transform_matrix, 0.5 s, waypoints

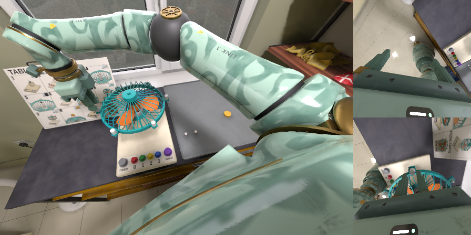R 539 52 237, 0 0 -100, 94 -35 0, 23. L 305 418 386, 0 -1 -100, 28 -96 0, 110. Base. Head -34 55. Camera 137 -40 556, 48 -32 -82, -55 -83 0
right matrix: 0.352 0.936 -0.001 0.539 0.936 -0.352 0.003 0.052 0.003 -0.002 -1.000 0.237; gripper: 0.023
left matrix: 0.959 0.284 -0.004 0.305 0.284 -0.959 -0.006 0.418 -0.006 0.004 -1.000 0.386; gripper: 0.110
base: 0.000 0.000 0.000
head: -0.588 0.956

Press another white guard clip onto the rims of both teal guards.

right matrix: 0.454 0.891 0.000 0.488 0.891 -0.454 0.004 -0.029 0.003 -0.002 -1.000 0.290; gripper: 0.029
left matrix: 0.959 0.283 -0.004 0.305 0.283 -0.959 -0.008 0.417 -0.006 0.007 -1.000 0.387
head: -0.576 0.956
